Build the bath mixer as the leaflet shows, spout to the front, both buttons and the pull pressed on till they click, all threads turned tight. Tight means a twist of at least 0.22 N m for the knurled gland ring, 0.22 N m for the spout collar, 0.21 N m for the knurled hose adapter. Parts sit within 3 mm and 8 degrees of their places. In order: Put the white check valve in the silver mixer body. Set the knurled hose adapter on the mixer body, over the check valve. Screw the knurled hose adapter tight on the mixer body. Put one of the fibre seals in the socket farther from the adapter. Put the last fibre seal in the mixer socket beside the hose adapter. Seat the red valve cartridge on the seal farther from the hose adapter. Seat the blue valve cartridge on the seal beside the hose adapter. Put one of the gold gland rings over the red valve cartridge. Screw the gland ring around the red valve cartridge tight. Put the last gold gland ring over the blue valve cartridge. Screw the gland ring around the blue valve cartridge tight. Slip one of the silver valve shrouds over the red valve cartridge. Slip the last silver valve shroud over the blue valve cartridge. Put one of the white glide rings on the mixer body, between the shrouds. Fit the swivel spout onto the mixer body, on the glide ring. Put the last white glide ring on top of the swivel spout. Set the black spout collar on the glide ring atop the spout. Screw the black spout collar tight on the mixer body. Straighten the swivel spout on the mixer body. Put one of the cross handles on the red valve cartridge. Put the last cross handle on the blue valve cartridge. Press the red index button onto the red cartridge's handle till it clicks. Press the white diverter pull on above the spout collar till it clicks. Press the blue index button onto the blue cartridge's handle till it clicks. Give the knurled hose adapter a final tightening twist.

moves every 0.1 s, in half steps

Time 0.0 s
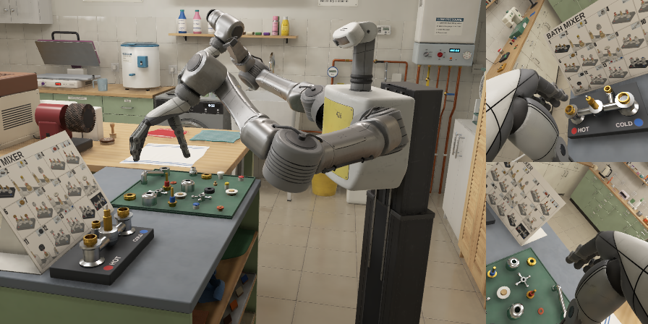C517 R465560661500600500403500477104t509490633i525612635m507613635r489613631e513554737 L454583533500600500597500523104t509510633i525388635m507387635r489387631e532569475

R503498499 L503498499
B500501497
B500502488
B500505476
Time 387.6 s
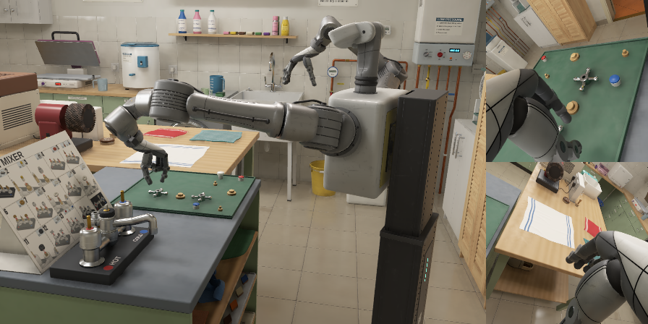C517 R558561730500600499414500551104t509490633i525612635m507613635r489613631e652554736 L431632625501600500421501439017t515473634i516426635m507453580r489456571e460554548

L488522593501518503500
L489518575501514503500
L494516552501510503500
L497510524502506501500
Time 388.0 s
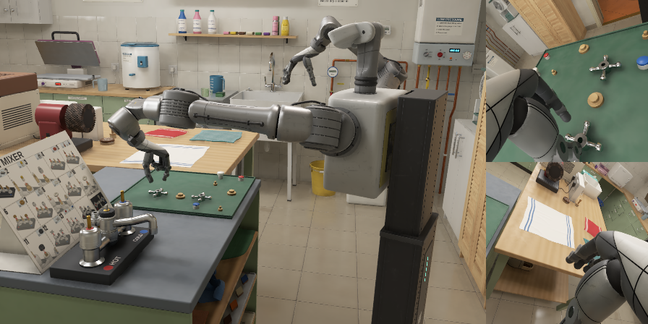C517 R558561731500600499414501551104t509490633i525612635m507613635r489613631e652554736 L429637642501600500414500448018t515474634i516425636m507453580r489456571e461563570

hold
hold
hold
hold
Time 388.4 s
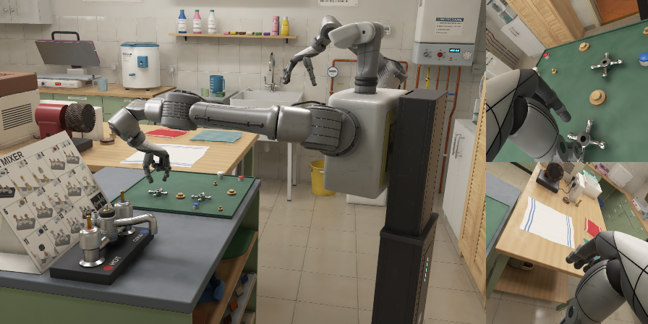C517 R558561730500600499414500551104t509490633i525612635m507613635r489613631e652554736 L429637643501600500414501449018t515474634i516425636m506453580r489456571e462564572

hold
L502520497499498502500
L502540497499496502500
L502546497500494500500
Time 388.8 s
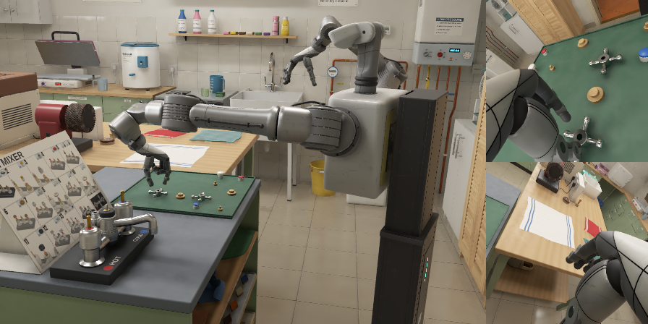C517 R558561730500600499414500551104t509490633i525612635m507613635r489613631e652554736 L429641643500600500415500448018t515474634i516425636m506453580r489456571e462566572

L500538496e502524513
L500528496502498501500e502514513
L502520497e501512510
L502510497e502514508
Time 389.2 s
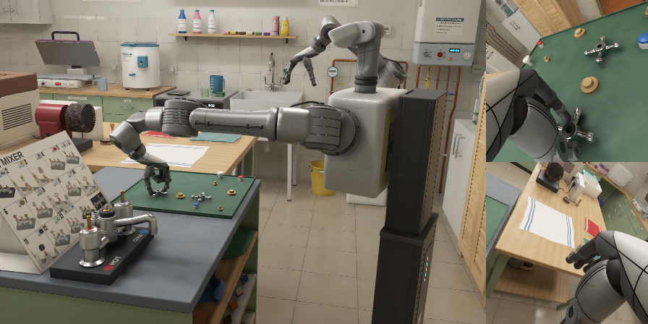C517 R558561730500600499414501551104t509490633i525612635m507613635r489613631e652554736 L429649642500600500416500446018t515474634i516425636m506453580r489456571e462569573

hold
L502498497
Lt500498500i500503500
Lt501495500i500506499
Li500506499
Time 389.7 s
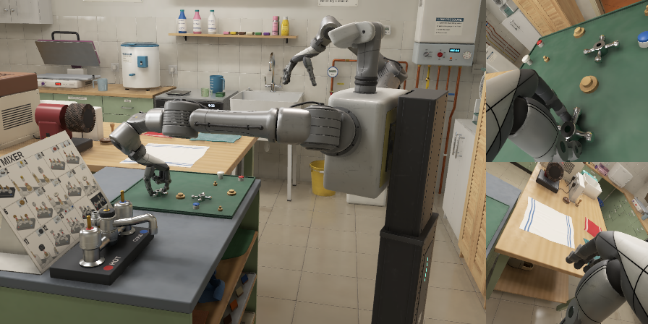C517 R558561730500600499414500551104t509490633i525612635m507613635r489613631e652554736 L429649643500600500416500446015t515472634i516428636m506453580r489456571e462570573

Lt501496500i500506500
Lt500497500
Lt499500500i500500499
Lt500495499i500504498m500500499r500500499
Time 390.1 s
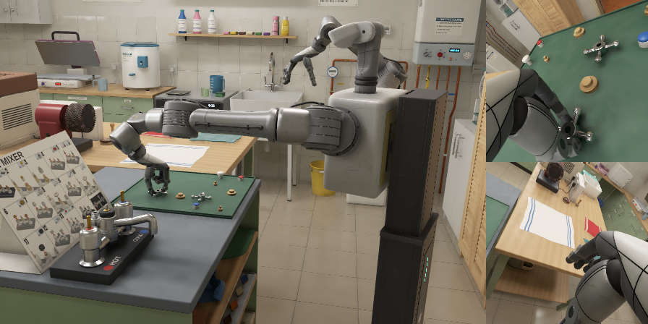C517 R558561730500600499414500551104t509490633i525612635m507613635r489613631e652554736 L429649643500600500416500446011t515469634i516431636m506453580r489456571e462570573

Lt500490497i501508497m500500496r500500497
Lt501488497i502510498
L502484497t501489497i502510497m500500497r500500497
L502470497t501490497i502511497m500500497r500500497
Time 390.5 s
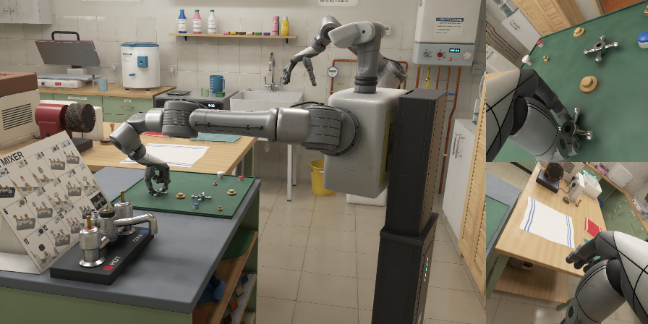C517 R558561730500600499414500551104t509490633i525612635m507613635r489613631e652554736 L429649642500600500416500446009t516467634i517432635m507453577r489456569e462569573

L502464497t501489497i501511497m500500497r500500497
L502468497t501489497m500500497r500500497
L501478498t501489497m500500497r500499497
Lt501489498m500500497r500499497
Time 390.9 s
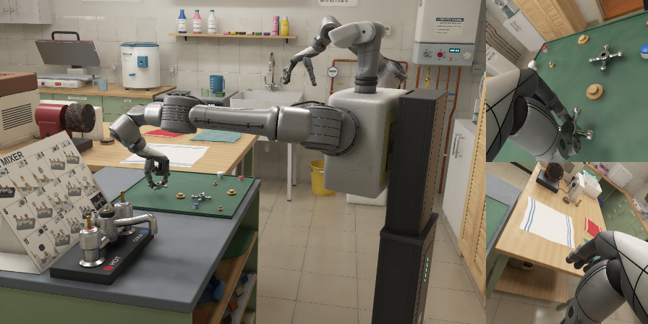C517 R558561730500600499414500551104t509490633i525612635m507613635r489613631e652554736 L429642643500600500416500446009t516467634i517432635m507452573r489456564e461566571

Lt501489498m500500497r500499497
Lt501489497m500500497
Lt501489497m500499497r500499498
Lt501489497
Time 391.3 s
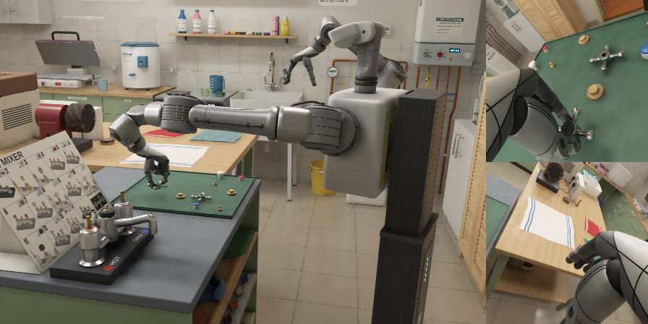C517 R558561730500600499414500551104t509490633i525612635m507613635r489613631e652554736 L429642643500600500416500446009t516467634i517432635m507452569r489455561e461566571

L503498495t501490497r499499499
Lt501490497
Lt501490497
Lt501489497
Lt501489497
Lt501489497
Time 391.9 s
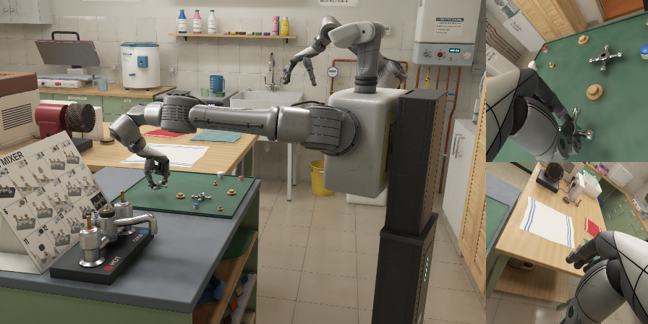C517 R558561730500600499414500551104t509490633i525612635m507613635r489613631e652554736 L429642642500600500416500446009t516467634i517432635m507451568r488454560e461566571

L502482497t501490497
L501454494t501490497e502474501
L498426487500494500500t501490497e501462479
L496406476500484500500t501489497e495460455
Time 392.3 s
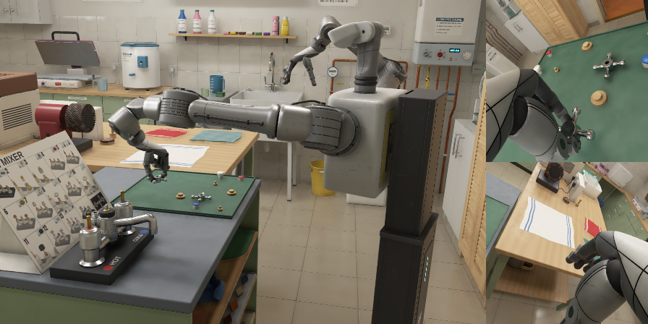C517 R558561730500600499414501551104t509490633i525612635m507613635r489613631e652554736 L428634642500600500417500445009t516467634i517432635m507451568r488454560e461561568

L485408456500472500500t501490498e496452432
L475422433500458500500t501490498
L469444416501446498500t501489497
L465464404501436498500t501489497
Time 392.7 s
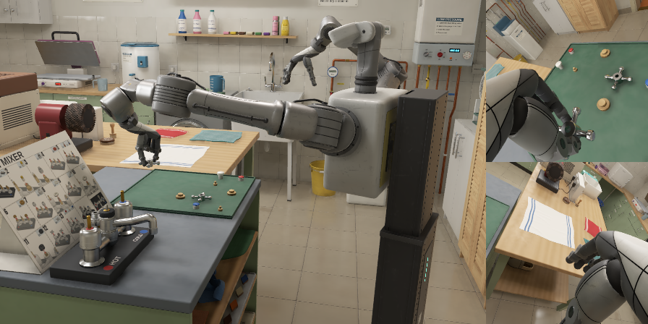C517 R558561730500600499414500551104t509490633i525612635m507613635r489613631e652554736 L423617629499600500437499423009t516467634i517432635m507451568r488454560e461549548

L463482398500432500500t501489497e520462386
L464488397500432500500t501490497e530460392
L469488397502432501500t501490497e533464399
L472488396502432501500t501489497e542462404
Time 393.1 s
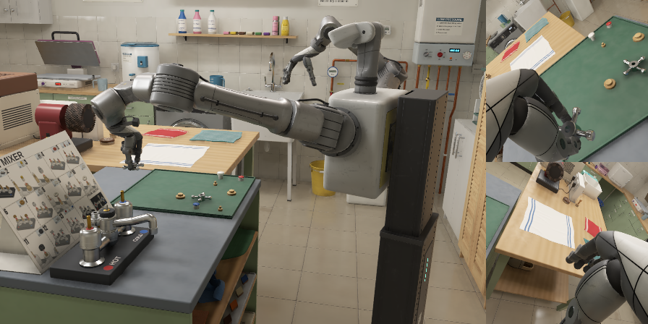C517 R558561730500600499414500551104t509490633i525612635m507613635r489613631e652554736 L416615610500600499477499403009t516467634i517432635m507451568r488454560e466541523

L474490396500430500500t501489497e545464415
L475490394500430500500t501489497e548462424
L481490393500430500500t500490497e550462432
L485490393500430500500t500490497e553472432
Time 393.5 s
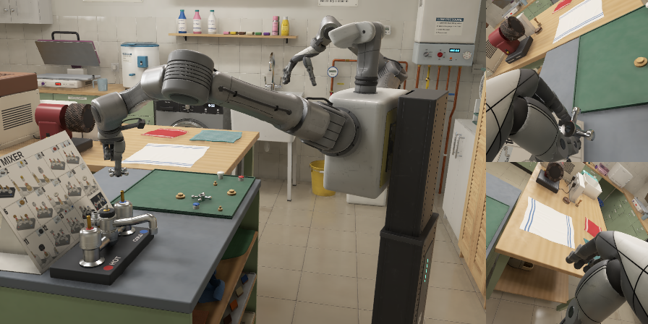C517 R558561730500600499414501551104t509490633i525612635m507613635r489613631e652554736 L410612585500600500534500406009t516467634i517432635m507451568r488454560e477532505

L491490394500430500500t500489497e553496424
L495490396500430500500t500489497e550520421
L496490395499430502500t500489497e548532424
L498490391497430501500t500490497
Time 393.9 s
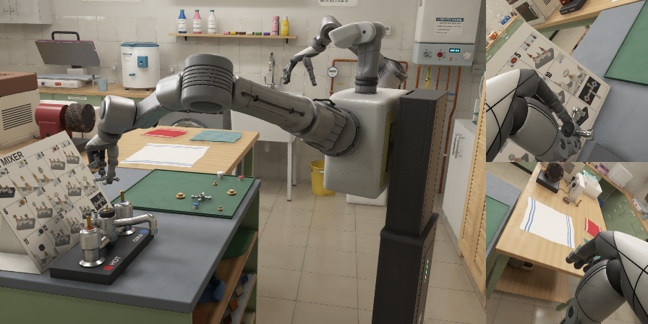C517 R558561730500600499414500551104t509490633i525612635m507613635r489613631e652554736 L408611565501600501572500431009t516467634i517432635m507451568r488454560e489535487

L504490393498430499500t500490497
L508490395500428500500t500489497
L511490392499428502500t500489498
L512490391497430501500t500490498
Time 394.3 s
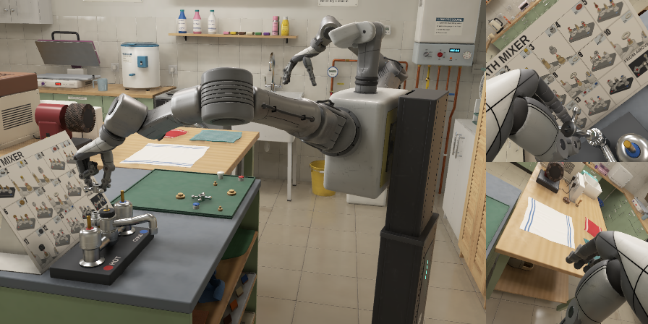C517 R558561730500600499414501551104t509490633i525612635m507613635r489613631e652554736 L409609539500600501599500483009t516467634i517432635m507451568r488454560e500539476

L515490390498430499500t500490497
L519492392498430499500t500489497
L517492398498434499500t500489497
L515496409497442498500t500489497
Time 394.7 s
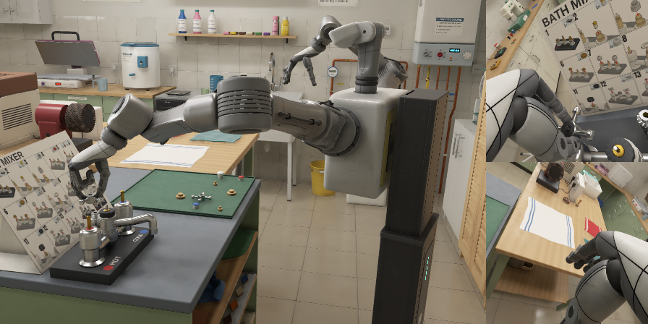C517 R558561730500600499414500551104t509490633i525612635m507613635r489613631e652554736 L412607517500600501594500533009t516467634i517432635m507451568r488454560e507542469

L512502435497458498500t500490497
L507512469498480499500t500490497
L502516492498494499500t500490497
L502514501t500489497
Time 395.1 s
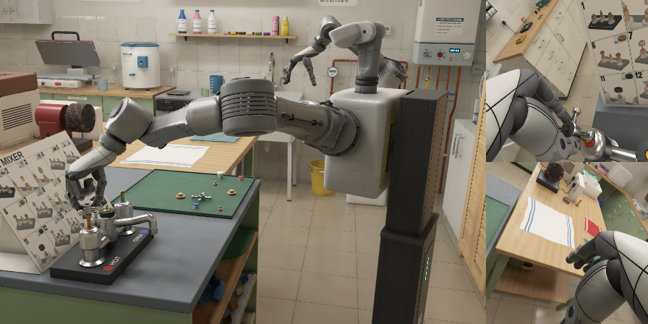C517 R558561730500600499414500551104t509490633i525612635m507613635r489613631e652554736 L414610508500600501586500550009t516467634i517432635m507451568r488454560e508543469

L502508501t500489497
Lt500490497
Lt500490497
L503498499t500490497
Lt500490497
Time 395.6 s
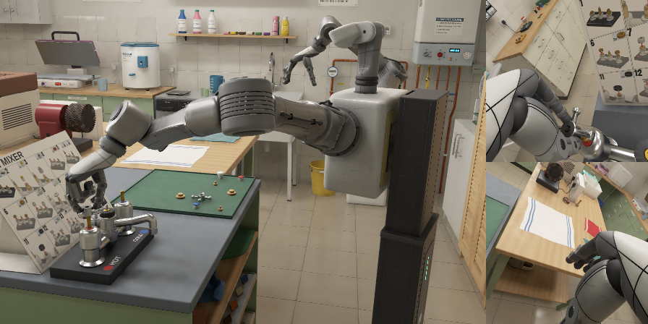C517 R558561730500600499414500551104t509490633i525612635m507613635r489613631e652554736 L413611508500600500586500550009t516467634i517432635m507451568r488454560e508543469

Lt500490498
Lt500490498
L501498503t500489498
Lt500489497
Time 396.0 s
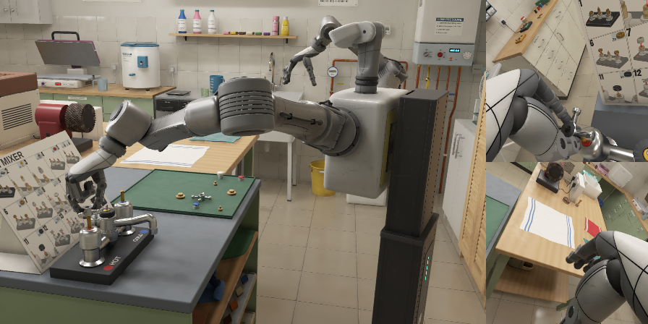C517 R558561730500600499414500551104t509490633i525612635m507613635r489613631e652554736 L413611509500600500586500550009t516467634i517433635m507451568r488454560e508542469

Lt500489497
Lt500489497
Lt500490497
Lt500490497
L503500499t500489497
L504504498t500489497
L503506499t500489497
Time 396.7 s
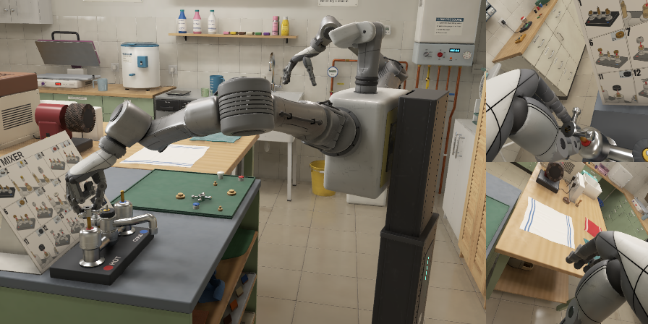C517 R558561730500600499414500551104t509490633i525612635m507613635r489613631e652554736 L413612508500600500586500550009t516467634i517432635m507451568r488454560e508542469

L503506499t500489497
Lt500489497
Lt500489497
Lt500489497
